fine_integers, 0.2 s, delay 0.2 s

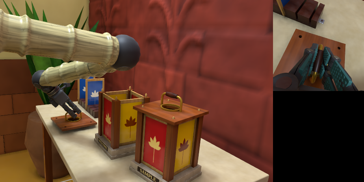R 549 212 827, 64 6 -76, 10 -100 0, 15. Base. Camera 223 -915 1233, 50 83 -24, 86 -51 5
54877,21178,82711,-29190,-1457,-10654,1533,0,0,0

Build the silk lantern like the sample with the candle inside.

56259,20208,90961,-30097,1545,-11102,14,4,2,1
